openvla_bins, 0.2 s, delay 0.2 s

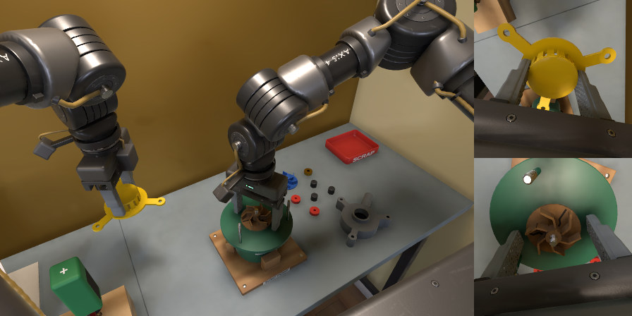R 41 121 641, 4 76 64, -85 -31 42, 80. L -212 72 568, 4 76 65, 3 -65 76, 55. Camera 1432, -4 -76 -65

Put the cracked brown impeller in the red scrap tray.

128 128 127 128 128 128 59 128 128 128 128 128 128 105
